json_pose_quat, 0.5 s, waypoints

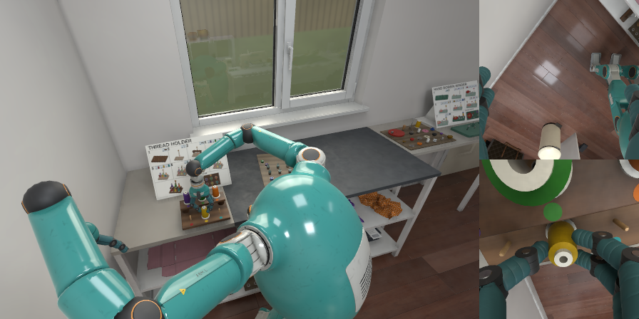R 467 2 72, -3 0 -100, -74 -67 3, 21, tips 0 -18 146, 12 20 146, -12 20 147. L 316 484 358, 0 0 -100, 0 -100 0, 126, tips 0 75 145, 12 -74 147, -12 -74 147. Base. Camera -195 528 892, 52 -65 -56, -80 -60 -6
{"right": {"position": [0.467, 0.002, 0.072], "rotation": [0.007, 0.914, -0.405, -0.015], "gripper": 0.021, "thumb": [0.000, -0.018, 0.146], "index": [0.012, 0.020, 0.146], "middle": [-0.012, 0.020, 0.147]}, "left": {"position": [0.316, 0.484, 0.358], "rotation": [0.001, 1.000, 0.000, 0.000], "gripper": 0.126, "thumb": [0.000, 0.075, 0.145], "index": [0.012, -0.074, 0.147], "middle": [-0.012, -0.074, 0.147]}, "base": [0.000, 0.000, 0.000]}

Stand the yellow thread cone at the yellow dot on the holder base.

{"right": {"position": [0.467, 0.002, 0.074], "gripper": 0.025, "thumb": [0.000, -0.020, 0.146], "index": [0.012, 0.024, 0.147], "middle": [-0.012, 0.023, 0.147]}, "left": {"position": [0.315, 0.484, 0.359]}}
